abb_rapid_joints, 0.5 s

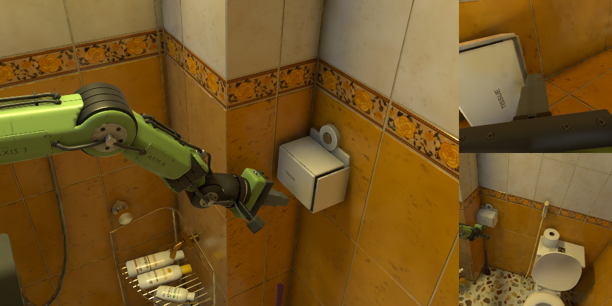R joints 95 87 7 63 -1 -28 -98, 10 -677 735, 0 -86 -51, 0 51 -86, 0. Torso joints 192. Camera -595 -211 1404, 71 -39 -59, -48 -88 0
MoveAbsJ [94.9,86.7,6.9,62.8,-0.6,-28.3,-98.3], vmax, fine, tool0;
g_MoveTo 0.0;
Set_torso [192.4];

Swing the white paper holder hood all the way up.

MoveAbsJ [93.9,91.2,6.4,51.0,-0.5,-21.9,-97.7], vmax, fine, tool0;
g_MoveTo 0.1;
